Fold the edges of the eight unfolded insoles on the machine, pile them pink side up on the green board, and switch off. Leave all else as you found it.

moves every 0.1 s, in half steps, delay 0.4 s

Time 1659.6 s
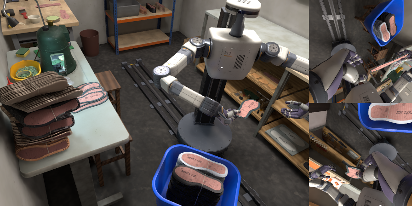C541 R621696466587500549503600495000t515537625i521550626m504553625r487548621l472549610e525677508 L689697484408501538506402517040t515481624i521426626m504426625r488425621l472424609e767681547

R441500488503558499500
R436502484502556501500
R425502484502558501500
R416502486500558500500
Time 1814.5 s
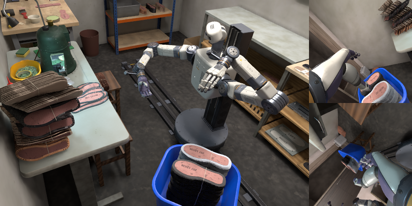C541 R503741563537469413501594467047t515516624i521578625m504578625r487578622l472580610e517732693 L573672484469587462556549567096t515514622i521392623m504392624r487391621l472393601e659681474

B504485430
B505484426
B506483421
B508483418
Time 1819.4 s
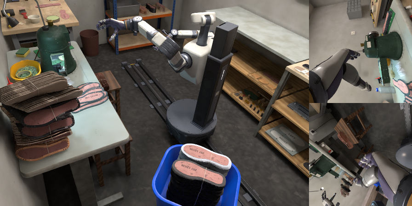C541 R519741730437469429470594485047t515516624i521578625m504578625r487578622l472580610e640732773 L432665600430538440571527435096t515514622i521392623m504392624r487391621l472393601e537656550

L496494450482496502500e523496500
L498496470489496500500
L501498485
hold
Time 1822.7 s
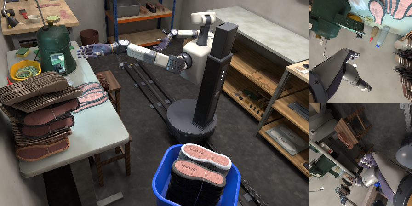C541 R519741730437469429470594485047t515516624i521578625m504578625r487578622l472580610e640732773 L421667535445468423581457460096t515514622i521392623m504392624r487391621l472393601e543672535

L492518474476496490500
L491520476476496490500
L491522478476496490500
L492522480476496490500
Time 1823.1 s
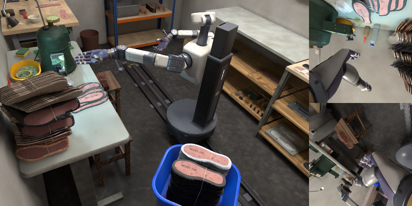C541 R519741730437469429470594485047t515516624i521578625m504578625r487578622l472580610e640732773 L419670530445460427579447469096t515514622i521392623m504392624r487391621l472393601e542672536

L490522480476496490500
L489522482476498490500
L491522484477498488500
L492522487477498488500
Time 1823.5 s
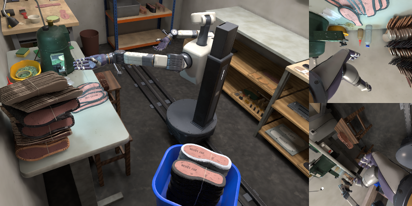C541 R519741730437469429470594485047t515516624i521578625m504578625r487578622l472580610e640732773 L418674525444451434575437483096t515514622i521392623m504392624r487391621l472393601e541671537

L492520487474496489500
L489522488476498490500
L489522490477498488500
L488522492477498488500
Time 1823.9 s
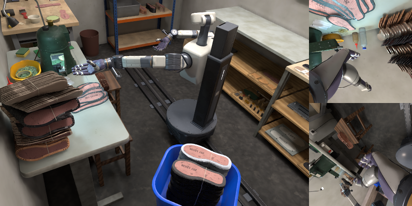C541 R519741730437469429470594485047t515516624i521578625m504578625r487578622l472580610e640732773 L416678522441446440571430494096t515514622i521392623m504392624r487391621l472393601e539670538

L490522492477498488500
L489524494476498490500
L489524494476498490500
L489524496477498488500
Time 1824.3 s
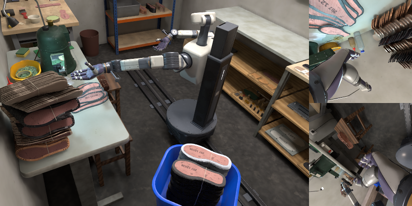C541 R519741730437469429470594485047t515516624i521578625m504578625r487578622l472580610e640732773 L413683520437441450564424509096t515514622i521392623m504392624r487391621l472393601e535669539

L489520496479498488500
L492512499486500493500
hold
L500502500
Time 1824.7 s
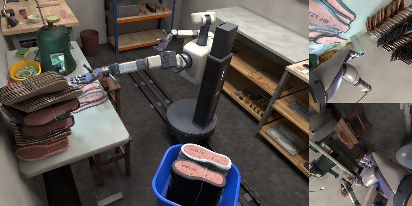C541 R519741730437469429470594485047t515516624i521578625m504578625r487578622l472580610e640732773 L411687519433438459558422523096t515514622i521392623m504392624r487391621l472393601e532669541

hold
hold
Le505512491
Le510530476
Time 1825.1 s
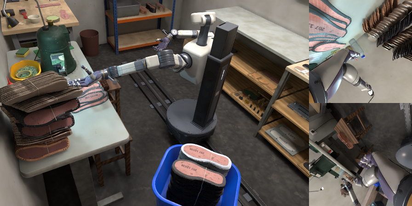C541 R519741730437469429470594485047t515516624i521578625m504578625r487578622l472580610e640732773 L409690519430438464555422530096t515514622i521392623m504392624r487391621l472393601e530669541

L501500498e514546467
L501500498e514552465
Le511556468
Le509558469
Le507558473
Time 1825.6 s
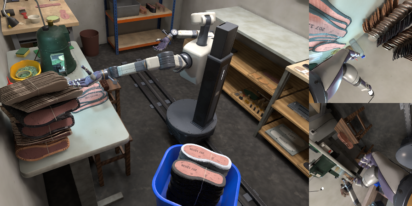C541 R519741730437469429470594485047t515516624i521578625m504578625r487578622l472580610e640732773 L409690519430438464555422530096t515514622i521392623m504392624r487391621l472393601e531672539

Le504558476
Le503558480
Le502560482
Le499560485
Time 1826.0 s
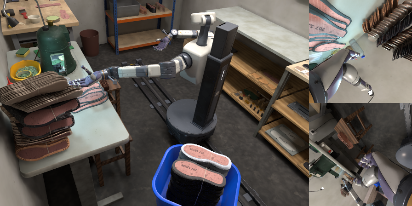C541 R519741730437469429470594485047t515516624i521578625m504578625r487578622l472580610e640732773 L410690519430438464555422529096t515514622i521392623m504392624r487391621l472393601e533683533

Le500558487
Le497558490
L500502500e494558494
Le495548496
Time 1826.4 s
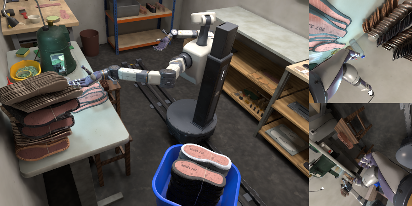C541 R519741730437469429471594485047t515516624i521578625m504578625r487578622l472580610e640732773 L410689519430438464555422530096t515514622i521392623m504392624r487391621l472393601e534697528

hold
hold
hold
Lt499485503i501493497m500490498r500507501l499507504
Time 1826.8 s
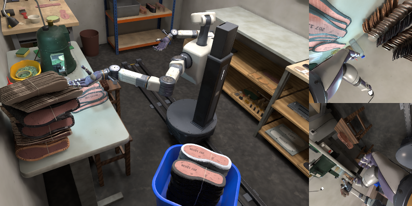C541 R519741730437469429470594485047t515516624i521578625m504578625r487578622l472580610e640732773 L410690519430438464555422529096t515514622i521392623m504392624r487391621l472393601e533708526

Lt499485502i502494497m501486496r499514503l498511506
Lt499486502i503495498m501486496r498514503l496512506
Lt500490500i502495497m501487494r496514502l497512505
Li501494497m500487494r497514501l497513504
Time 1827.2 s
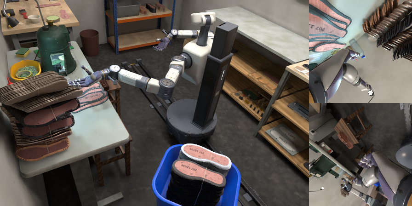C541 R519741730437469429470594485047t515516624i521578625m504578625r487578622l472580610e640732773 L410690519430438464555422530096t515511623i521391623m504390624r487393621l472395602e533709526

Li500495497m500487493r499514500l498513503
Lm500490494r501513500l499513502
Li501495497m500492495r502511500l500513501
Lm500494497r502510500l501512501
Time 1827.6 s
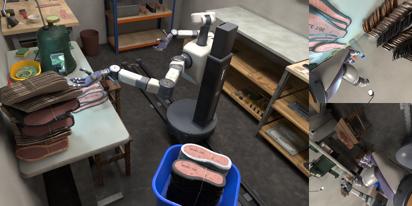C541 R519741730437469429470594485047t515516624i521578625m504578625r487578622l472580610e640732773 L410690519430438464555422530096t514495625i524385620m505373618r484410624l468409609e533709526

Li501495497m500496498r502510499l503512500
Li500495497m500496498r501510499l504511499
Li500495497m500496497r501510498l503509499
Li500495496m500496497r501510498l502506498
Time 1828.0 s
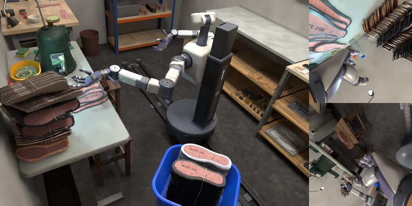C541 R519741730437469429470594485047t515516624i521578625m504578625r487578622l472580610e640732773 L410690519430438464555422529096t515493624i525380618m505358610r485428624l467429611e533709526

L489502494i500495496m500496497r501508498l502504498
L472506484i501495496m500497498
L458510475i501495496m500497498
L453510471498500499500i501495496m500497497
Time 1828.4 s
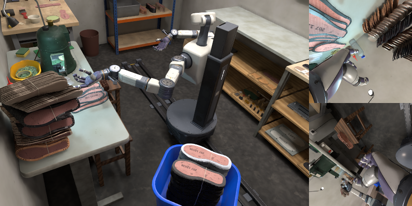C541 R519741730437469429470594485047t515516624i521578625m504578625r487578622l472580610e640732773 L410690519430438464555422530096t515493624i525375615m505353607r487440622l471441610e533709526

L454510469i500495496m500497497
L453510471e461510516
L453514471i500495496e460510518
L455516472i501495496e462510518
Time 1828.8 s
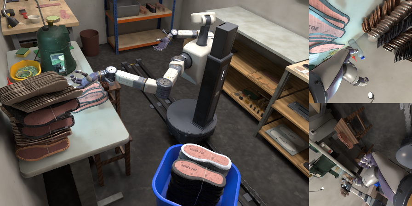C541 R519741730437469429470594485047t515516624i521578625m504578625r487578622l472580610e640732773 L402691514431437465555422530096t515493624i525374614m504349604r487445621l473443609e528709528

L455520472i501495496
L457522472i501495496
L457526472i500495496
L459526473i500495496
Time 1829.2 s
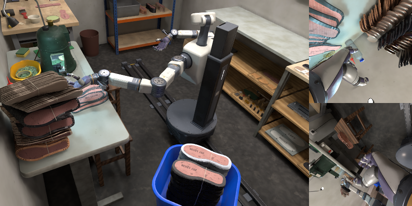C541 R519741730437469429471594485047t515516624i521578625m504578625r487578622l472580610e640732773 L393694508431437465555422530096t515493624i525371612m504347602r487445621l473443609e519711532

L459526473i500496496
L459528473i501496496
L467522478i501496496
L483512488i501496496
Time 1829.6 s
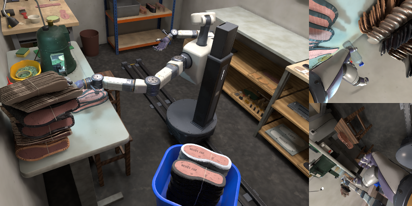C541 R519741730437469429470594485047t515516624i521578625m504578625r487578622l472580610e640732773 L384698503431437465555422530096t515493624i526366607m504347602r487445621l473443609e511713537

Li500496495
Li500496495
hold
Li500496495
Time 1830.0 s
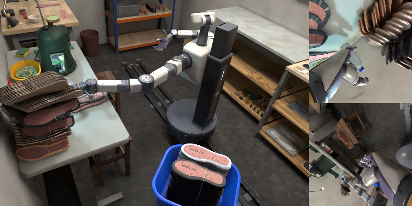C541 R519741730437469429471594485047t515516624i521578625m504578625r487578622l472580610e640732773 L378702498431437465555422530096t514493624i526364605m504347602r487445621l473443609e504714542

L496504499
L494506498i501496495
L490508499i501496495
L491508497
L491508497i500496495
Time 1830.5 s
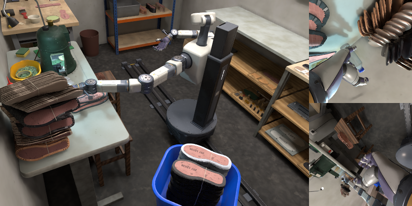C541 R519741730437469429470594485047t515516624i521578625m504578625r487578622l472580610e640732773 L378702498430437465555422530096t514493624i526362603m504347602r487445621l473443609e503714542

L492510497
L492510497i500496495
L491510497
L491508497i501496495
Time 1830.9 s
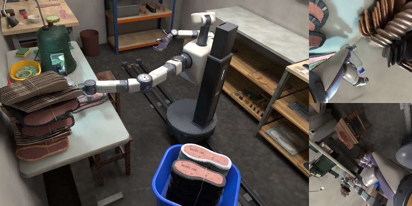C541 R519741730437469429470594485047t515516624i521578625m504578625r487578622l472580610e640732773 L376704498430437465555422530096t514493624i526361602m504347602r487445621l473443609e501715544

L491508497
L490508499i501496495
L490508499i500496495
L490508499i500496495
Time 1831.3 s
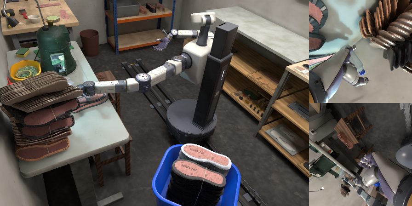C541 R519741730437469429470594485047t515516624i521578625m504578625r487578622l472580610e640732773 L375706497430437465555422530096t514493624i526360601m504347602r487445621l473443609e498715546

L492508499499498502500i500496495
L492508499
L489508502i500499498
L489506500
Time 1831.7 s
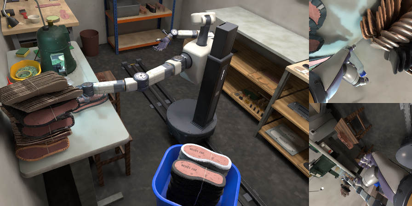C541 R519741730437469429470594485047t515516624i521578625m504578625r487578622l472580610e640732773 L373707497430437465555422530096t514493624i527357598m504347602r487445621l473443609e495716550

L491508501i500502502
Li500502503
L498504499
hold
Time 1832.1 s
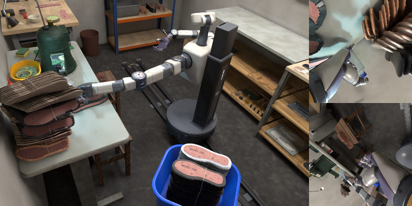C541 R519741730437469429470594485047t515516624i521578625m504578625r487578622l472580610e640732773 L371709497431437465555423531096t514493624i527354594m504347602r487445621l473443609e492717553

hold
Li500500499
hold
L497498503i500500499
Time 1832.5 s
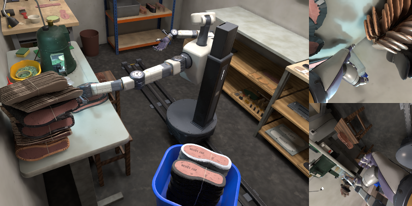C541 R519741730437469429470594485047t515516624i521578625m504578625r487578622l472580610e640732773 L370710497431437464555423531096t514493624i527356597m504347602r487445621l473443609e490718557

L496498505
L496500505i500500501
L499500504
L498500506
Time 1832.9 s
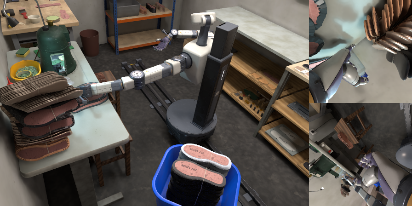C541 R519741730437469429470594485047t515516624i521578625m504578625r487578622l472580610e640732773 L370710497431437464555423531096t514493624i527356596m504347602r487445621l473443609e489718557

L496500505
L496500505i500500499
L496500505501502498500
L499498504i500500499
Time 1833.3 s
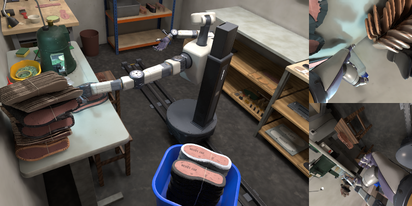C541 R519741730437469429470594485047t515516624i521578625m504578625r487578622l472580610e640732773 L369710498431437464555423531096t514493624i527356597m504347602r487445621l473443609e489718557

L499498504
L496500505
L496502505
L496500505
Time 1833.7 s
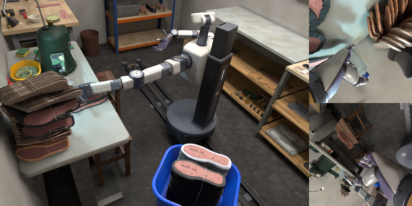C541 R519741730437469429470594485047t515516624i521578625m504578625r487578622l472580610e640732773 L368710499431437465555422530096t514493624i527356596m504347602r487445621l473443609e489717558

L499500504
L498500506
L498500506
L496500505
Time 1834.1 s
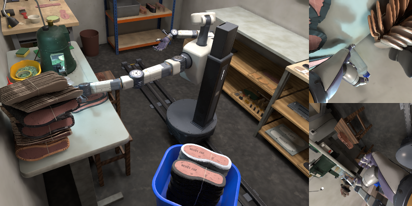C541 R519741730437469429470594485047t515516624i521578625m504578625r487578622l472580610e640732773 L368710500430437465555422530096t514493624i527357596m504347602r487445621l473443609e488718559

L496500505
L496500505
L498498506
L496500505m499500500
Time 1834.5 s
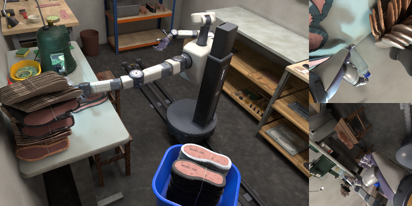C541 R519741730437469429470594485047t515516624i521578625m504578625r487578622l472580610e640732773 L367710501430437465555422530096t514493624i527357596m504347602r487445621l473443609e488717558

L497500503
Lm498500501
Lm498501502
hold
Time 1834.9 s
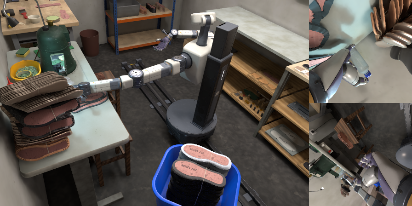C541 R519741730437469429470594485047t515516624i521578625m504578625r487578622l472580610e640732773 L367709502430437465555422530096t514493624i527357596m505347602r487445621l473443609e488717559

Lm499500500
Lm501496495
Lm502496494
L499500502
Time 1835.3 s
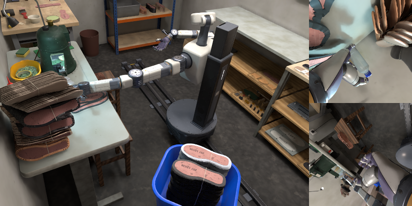C541 R519741730437469429470594485047t515516624i521578625m504578625r487578622l472580610e640732773 L366710502430437465555422530096t514493624i527357596m504346602r487445621l473443609e487718560

L499500504m500499498
L498500506
L498498506
L497500503499500502500m500497495
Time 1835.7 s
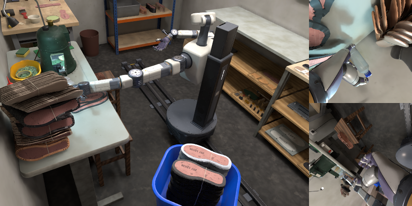C541 R519741730437469429470594485047t515516624i521578625m504578625r487578622l472580610e640732773 L366709502430437465555422530096t514493624i527357596m504344599r487445621l473443609e487718560

L497500503m499496494
L496500505
L498500506502500501500m499496494
L498500506
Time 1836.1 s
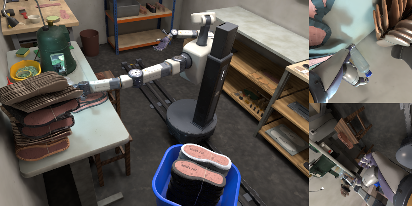C541 R519741730437469429470594485047t515516624i521578625m504578625r487578622l472580610e640732773 L366709503430437465555422530096t514493624i527357596m505346601r487445621l473443609e487718560

L496500505m499496494
L496500505
L496500505
L499500504m499496494
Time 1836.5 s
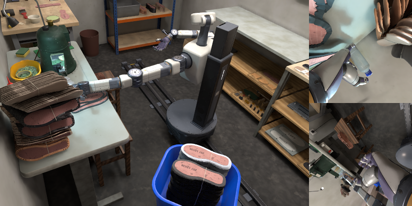C541 R519741730437469429470594485047t515516624i521578625m504578625r487578622l472580610e640732773 L365709504431437465555422530096t514493624i527357596m504345600r487445621l473443609e486718562

L498500506
L498500506499500502500m499496494
L497500503m500500499
L497500503m501502503
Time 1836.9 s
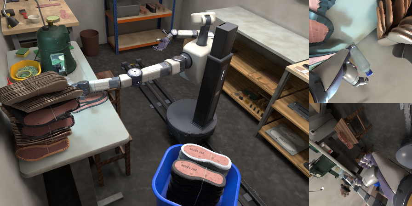C541 R519741730437469429470594485047t515516624i521578625m504578625r487578622l472580610e640732773 L365709505431437465555422530096t514493624i527357596m504343598r487445621l473443609e485718563

Lm501506508
Lm501510512
Lm501510512
Lm500510510
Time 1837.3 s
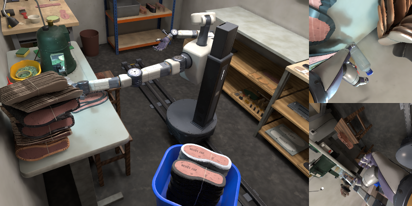C541 R519741730437469429470594485047t515516624i521578625m504578625r487578622l472580610e640732773 L364709505431436465556423530096t514493624i527357596m504340593r487445621l473443609e485718564

Lm499506506
Lm498499499
Lm497493492
Lm498492491
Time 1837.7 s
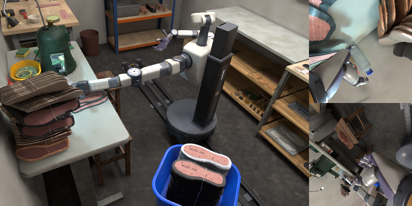C541 R519741730437469429470594485047t515516624i521578625m504578625r487578622l472580610e640732773 L364709506431436465556423530096t514493624i527357596m505349605r487445621l473443609e484718564

L504496499m500494493
L513496498m501498498
L518494498m502500500
L520492498m501501501
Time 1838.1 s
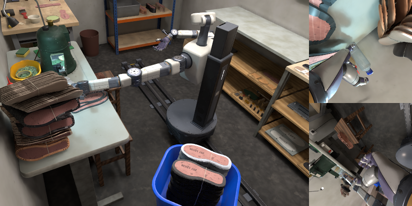C541 R519741730437469429470594485047t515516624i521578625m504578625r487578622l472580610e640732773 L364709506431436465556423530096t515493624i527357596m503351607r487445621l473443609e484718564

L515484501497500501500
L515478499496500505500
L513470498495500507500
L513468498495500509500
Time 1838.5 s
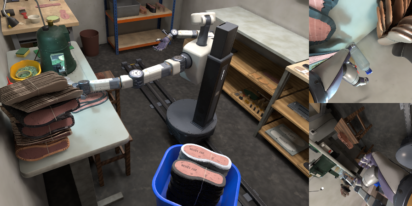C541 R519741730437469429470594485047t515516624i521578625m504578625r487578622l472580610e640732773 L366708505432436465556423530096t515493624i527357596m504346601r487445621l473443609e490717556

L511464500495500509500
L511464500494500511500
L509464499494500511500
L509466499495500509500
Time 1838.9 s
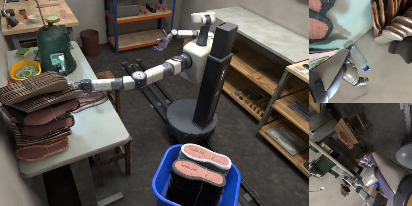C541 R519741730437469429470594485047t515516624i521578625m504578625r487578622l472580610e640732773 L369704505433433466558425532096t514493624i527357596m504347602r487445621l473443609e493716552

L506468496495500509500
L504470495495500509500
L497476497495500507500
L495480496498500506500
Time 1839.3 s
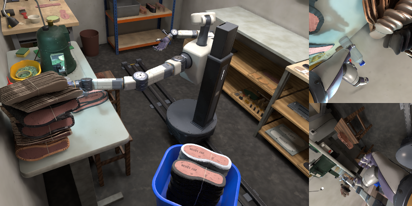C541 R519741730437469429470594485047t515516624i521578625m504578625r487578622l472580610e640732773 L371697505438428468563430535096t514493624i527357596m504347602r487445621l473443609e494716551

L493486495499502504500
L491492495
L489496496499500502500
L489500496
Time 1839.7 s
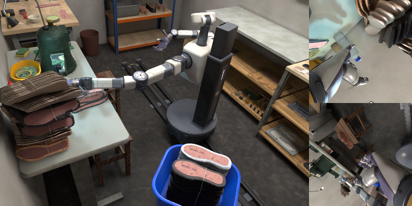C541 R519741730437469429470594485047t515516624i521578625m504578625r487578622l472580610e640732773 L372691504442424471567435537096t514493624i527357596m504347602r487445621l473443609e493715553

hold
hold
hold
hold
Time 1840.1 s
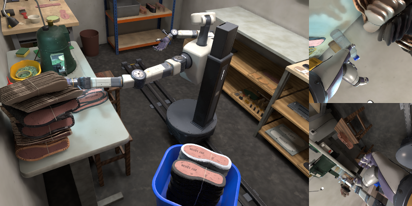C541 R519741730437469429470594485047t515516624i521578625m504578625r487578622l472580610e640732773 L370689503443423471568437537096t514493624i527357596m504347602r487445621l473443609e488715558

hold
L498500499
L496500501
L495500502
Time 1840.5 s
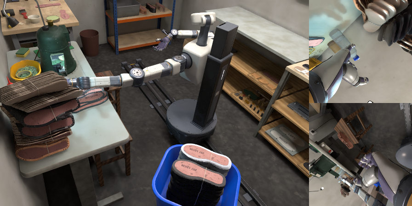C541 R519741730437469429470594485047t515516624i521578625m504578625r487578622l472580610e640732773 L370689503443423471568437537096t514493624i527357596m504347602r487445621l473443609e488715559

L496500501
L496500501e486492523
L493502502498502499500e481490531
L495500502e480490533
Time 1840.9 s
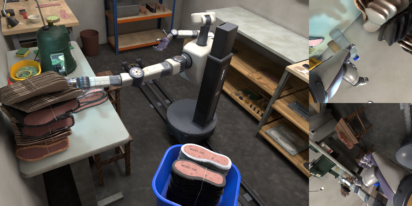C541 R519741730437469429470594485047t515516624i521578625m504578625r487578622l472580610e640732773 L369689503443423471568437537096t514493624i527357596m504347602r487445621l473443609e487715560

L497498503e487494525
L499498504
L499500504
L499500504
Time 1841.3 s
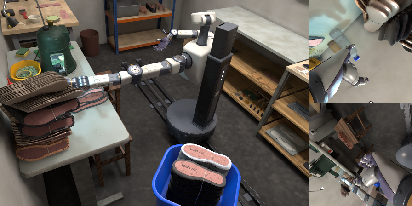C541 R519741730437469429470594485047t515516624i521578625m504578625r487578622l472580610e640732773 L368689504443423472568437537096t514493624i527357596m504347602r487445621l473443609e484713565

L496500505
L496500505500502500500m500500501
L496500505
L499500504
